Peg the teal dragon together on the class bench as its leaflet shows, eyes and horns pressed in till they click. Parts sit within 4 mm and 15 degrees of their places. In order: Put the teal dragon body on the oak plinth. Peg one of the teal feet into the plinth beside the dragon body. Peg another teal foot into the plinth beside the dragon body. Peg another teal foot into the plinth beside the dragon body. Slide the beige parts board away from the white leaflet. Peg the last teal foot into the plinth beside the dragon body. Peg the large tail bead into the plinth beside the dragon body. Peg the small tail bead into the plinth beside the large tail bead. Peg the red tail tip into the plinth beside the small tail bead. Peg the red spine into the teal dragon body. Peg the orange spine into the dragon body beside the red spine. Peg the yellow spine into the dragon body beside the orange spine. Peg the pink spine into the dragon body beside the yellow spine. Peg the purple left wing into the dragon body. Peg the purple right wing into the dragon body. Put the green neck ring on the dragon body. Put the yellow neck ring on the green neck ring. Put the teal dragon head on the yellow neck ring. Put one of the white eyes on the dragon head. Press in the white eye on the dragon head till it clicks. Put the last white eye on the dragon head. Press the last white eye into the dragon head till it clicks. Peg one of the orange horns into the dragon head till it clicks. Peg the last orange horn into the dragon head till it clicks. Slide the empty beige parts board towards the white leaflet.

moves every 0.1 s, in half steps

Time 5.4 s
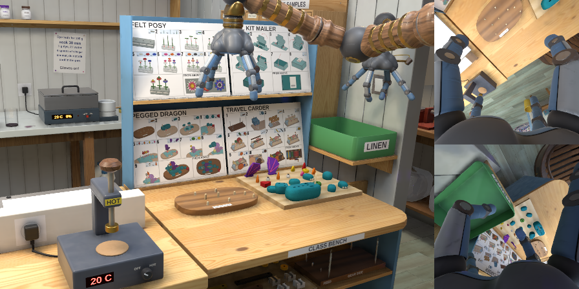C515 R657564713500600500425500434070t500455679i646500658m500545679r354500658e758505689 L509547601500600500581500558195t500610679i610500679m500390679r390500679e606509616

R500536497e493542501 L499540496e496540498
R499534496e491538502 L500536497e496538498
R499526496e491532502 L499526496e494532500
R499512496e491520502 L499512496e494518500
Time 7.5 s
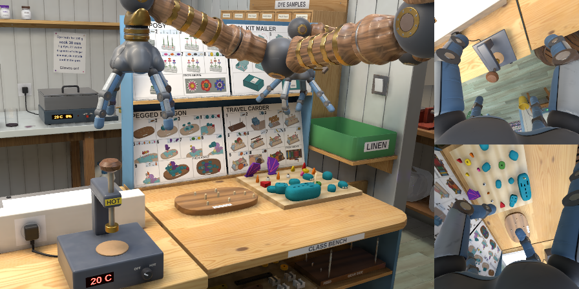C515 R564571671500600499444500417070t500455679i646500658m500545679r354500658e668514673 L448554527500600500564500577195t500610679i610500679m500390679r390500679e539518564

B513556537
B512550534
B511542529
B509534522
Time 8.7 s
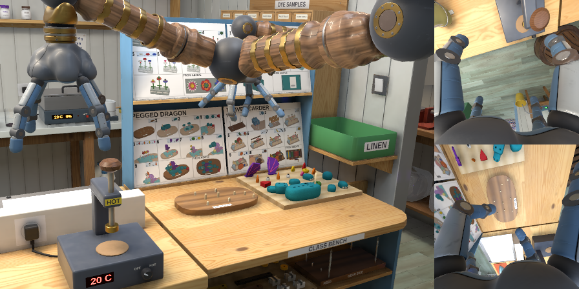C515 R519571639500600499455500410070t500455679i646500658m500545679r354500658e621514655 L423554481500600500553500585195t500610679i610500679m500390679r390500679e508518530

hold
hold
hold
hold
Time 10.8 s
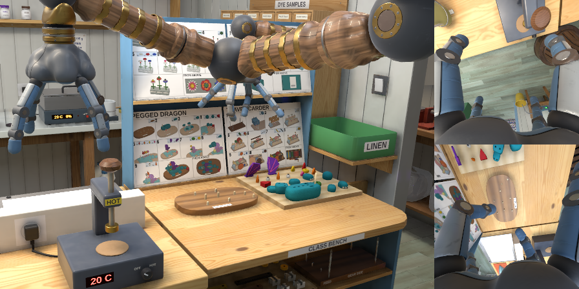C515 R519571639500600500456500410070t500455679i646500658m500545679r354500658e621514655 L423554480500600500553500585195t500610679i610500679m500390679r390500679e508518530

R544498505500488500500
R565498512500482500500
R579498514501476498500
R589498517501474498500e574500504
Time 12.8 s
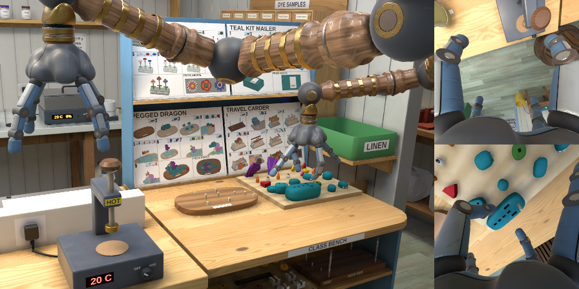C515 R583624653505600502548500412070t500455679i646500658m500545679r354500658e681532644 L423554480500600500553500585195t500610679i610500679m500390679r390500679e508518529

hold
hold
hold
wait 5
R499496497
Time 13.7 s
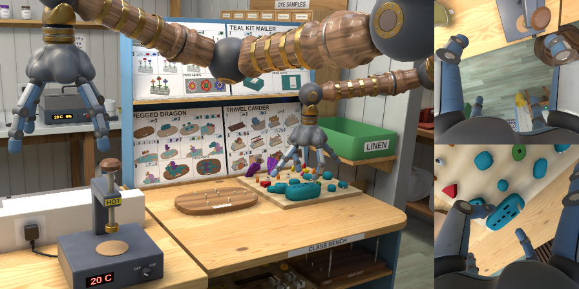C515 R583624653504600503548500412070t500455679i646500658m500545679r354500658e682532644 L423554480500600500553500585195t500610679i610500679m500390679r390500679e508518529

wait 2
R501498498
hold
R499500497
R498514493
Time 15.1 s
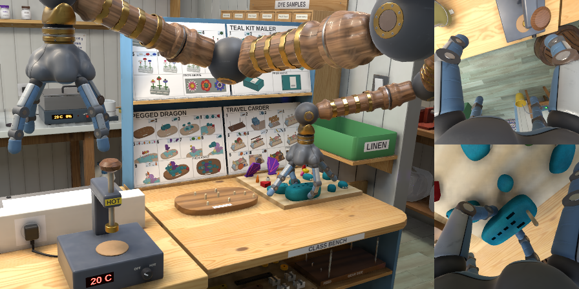C515 R581642651505600502548500412059t500461679i646500658m500540679r354500658e678541641 L423554480500600500553500585195t500610679i610500679m500390679r390500679e508518529

Rt500506500m500494500
Rt500506500m500494500
Rt500502499m500497499
Rt500503498i498500502m500494497r502500502
Ri495500504r505500504
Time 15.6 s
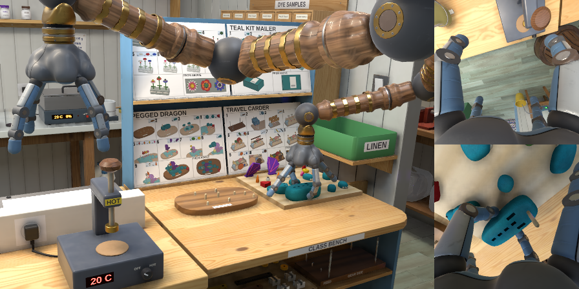C515 R581642651505600503548500412054t500464680i646500658m500537680r354500658e678541641 L423554480500600500553500585195t500610679i610500679m500390679r390500679e508518529

Rt500506498i494500505m500493497r506500505
Ri495500504m500494498r505500504
R501494496i494500505m500495499r506500505
R497478497500504500500
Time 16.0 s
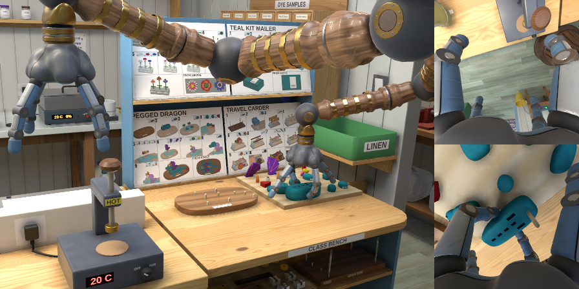C515 R581642651504600503548500412051t500465679i639500663m500536679r361500663e678541641 L423554480500600500553500585195t500610679i610500679m500390679r390500679e508518529

R490460497500510500500
R475454492500532500500t500503499i499500500m500494498r501500500
R459458489500554500500
R447470488500564500500
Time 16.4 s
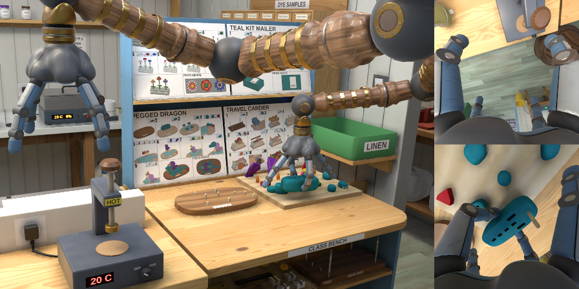C515 R575633650505600501525500403050t500466679i635500666m500535679r365500666e675542642 L423554480500600500553500585195t500610679i610500679m500390679r390500679e508518529

R442482486501566498500i496500502r504500502
R442490486501566498500e437534499
R442494486500564500500
R440496485500564500500
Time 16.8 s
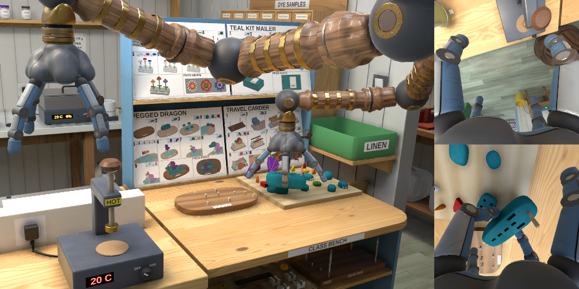C515 R562630648505600498474500403049t500466679i632500668m500534679r368500668e663550641 L423554480500600500553500585195t500610679i610500679m500390679r390500679e508518530

R440498485502564501500
R440498485502566501500
R441498486502566501500
R440498485502564501500
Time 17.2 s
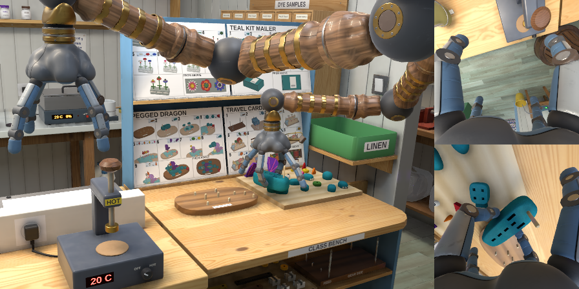C515 R549630645504600496430500429048t500466679i632500668m500534679r369500668e650559637 L423554480500600500553500585195t500610679i610500679m500390679r390500679e508518530

R440498485502564501500e440524485
R440498485501564503500e440522484
R441496486501566503500e441522482
R441496486502566501500
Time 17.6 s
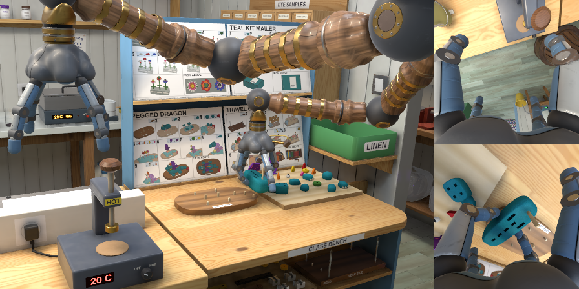C515 R535630642502600495404500472048t500466679i632500668m500534679r369500668e638564633 L423554480500600500553500585195t500610679i610500679m500390679r390500679e508518530

R440498485502564501500
R440498485502564501500
R442498484501566503500
R441498486501566503500e443508480
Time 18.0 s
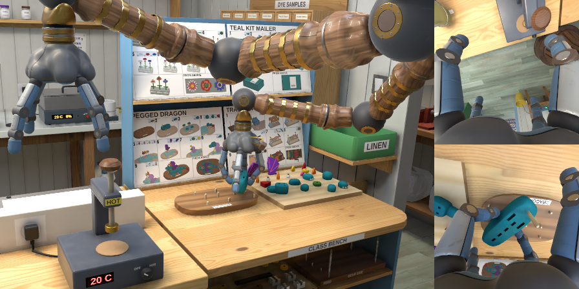C515 R521630640500600494403501523048t500466679i632500668m500533679r369500668e625569628 L423554480500600500553500585195t500610679i610500679m500390679r390500679e508518530

R440498485502564501500e442502484
R440496485502564501500e441502482
R441498486501564503500e442502478
R441498486501564503500e442500478
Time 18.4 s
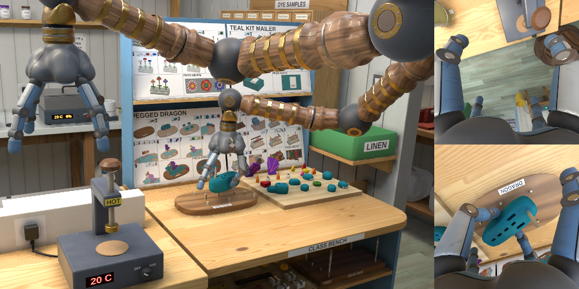C515 R507631637497600495426501567047t500466679i632500668m500533678r369500668e613569624 L423554480500600500553500585195t500610679i610500679m500390679r390500679e508518530

R444502485502560501500e444498478
R460510488502540501500e457498484
R477514493503518503500e474498490
R490508497501506503500
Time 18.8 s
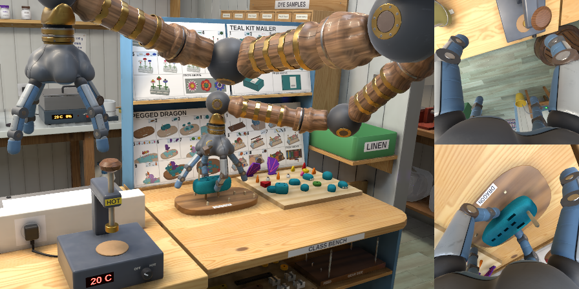C515 R498633635496600497451501587047t500466679i632500668m500533678r369500668e604569620 L423554480500600500553500585195t500610679i610500679m500390679r390500679e508518530

hold
hold
hold
hold
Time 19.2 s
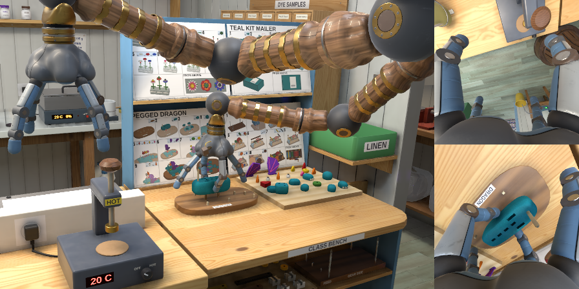C515 R498633635496600497451501587047t500466679i632500668m500533678r369500668e604569620 L423554480500600500553500585195t500610679i610500679m500390679r390500679e508518530

R501498498
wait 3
R504500501
R505504504
R507504504499500502500
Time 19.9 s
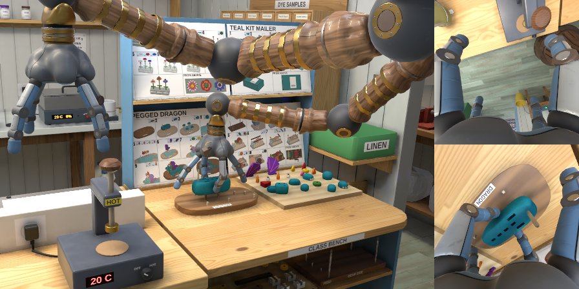C515 R498634636496600497451501587047t500466679i632500668m500533678r369500668e604570620 L423554480500600500553500585195t500610679i610500679m500390679r390500679e508518530

R505502504
R504504501
R502504501
R502504501
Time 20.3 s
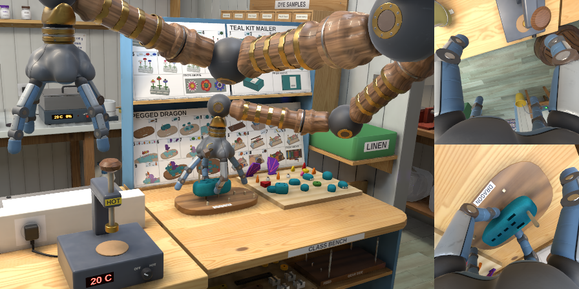C515 R498635637495600497451501587047t500466679i632500668m500533678r369500668e605570620 L423554480500600500553500585195t500610679i610500679m500390679r390500679e508518530

R503504499
Rt500503499
R501500498502500501500m500498499
hold
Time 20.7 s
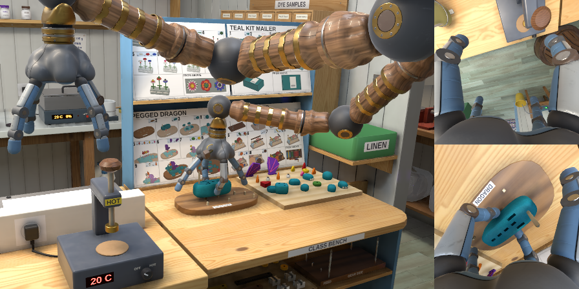C515 R498636637495600497451500587047t500467679i632500668m500533678r369500668e605570620 L423554480500600500553500585195t500610679i610500679m500390679r390500679e508518530

hold
hold
R501502498
R503510499
R503516499
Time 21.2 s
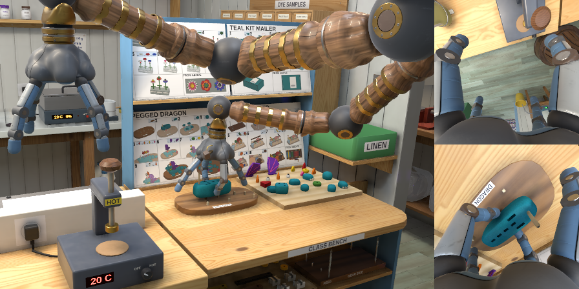C515 R498637637495600497451500587045t500467678i632500668m500532678r369500668e605571619 L423554480500600500553500585195t500610679i610500679m500390679r390500679e508518530

R501520498
R501514498
Rm500499500
hold
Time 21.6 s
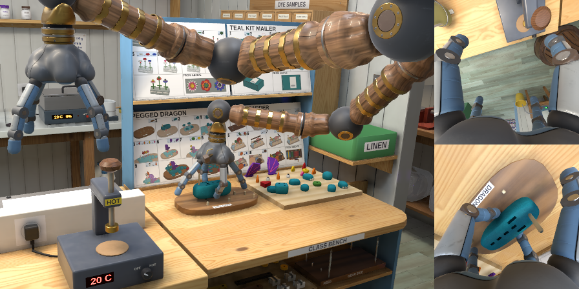C515 R498640637495600497451500587045t500467678i632500668m500532678r369500668e605571619 L423554480500600500553500585195t500610679i610500679m500390679r390500679e508518530

hold
R503492499
R501484498
R501480498
R501478498t500503499
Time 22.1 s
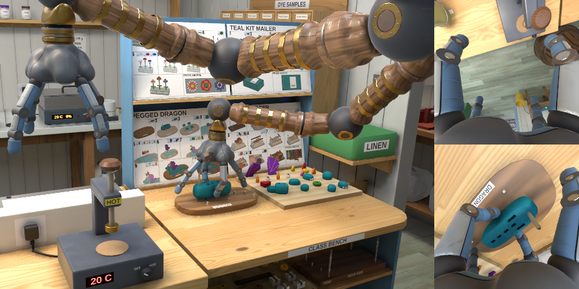C515 R498638637495600497451500587046t500467679i632500668m500532678r369500668e605571619 L423554480500600500553500585195t500610679i610500679m500390679r390500679e508518530

R503476499
R503476499m500498499
hold
hold
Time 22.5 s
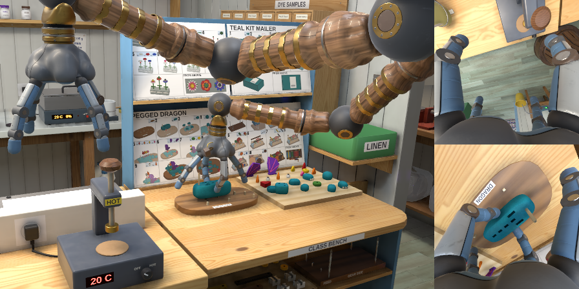C515 R499634637495600497451500587046t500467679i632500668m500533678r369500668e605571620 L423554480500600500553500585195t500610679i610500679m500390679r390500679e508518530

hold
R501496498
hold
hold
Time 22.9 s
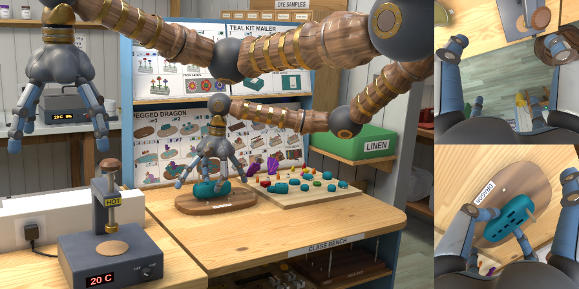C515 R498634637495600497451500587046t500467679i632500668m500532678r369500668e605570620 L423554480500600500553500585195t500610679i610500679m500390679r390500679e508518530

hold
R501502498t500502499m500499500
R501506498t500499500m500500501
R501508496m500501500
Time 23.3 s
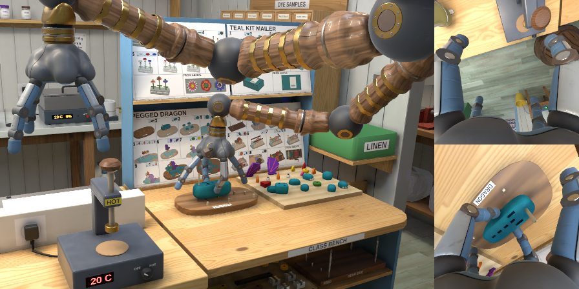C515 R498635637495600497451500587046t500467679i632500668m500532679r369500668e605571619 L423554480500600500553500585195t500610679i610500679m500390679r390500679e508518530

R501510498
R503510499t500499500m500502499
R503508499t500501500m500501500
Rt500494500i501500499m500506500r499500499
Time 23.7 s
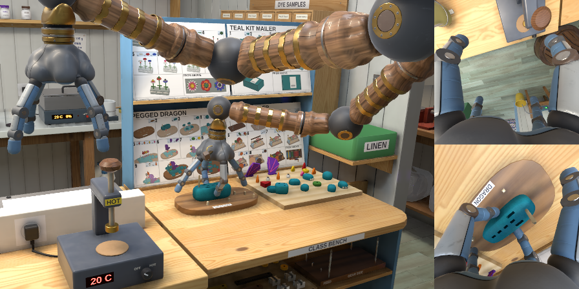C515 R498638637495600497451500587049t500465679i631500668m500534678r369500668e605571619 L423554480500600500553500585195t500610679i610500679m500390679r390500679e508518530

Rt500491500i507500495m500508501r493500495
Rt500491500i509500494r491500494
Rt500496500i511500492r489500492
Rt500500499i508500494r492500494
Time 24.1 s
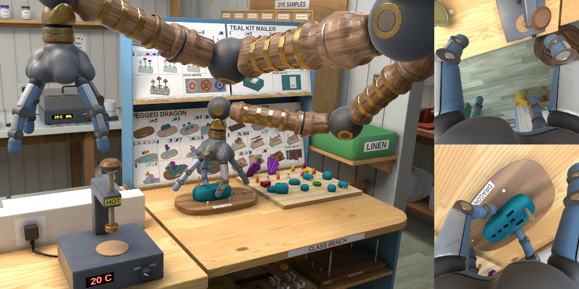C515 R498637637495600497451500587065t500456679i641500661m500541679r359500661e605571619 L423554480500600500553500585195t500610679i610500679m500390679r390500679e508518530

Rt500501500i506500496m500501500r494500496
Rt500501500
hold
hold
R501476496e493486510
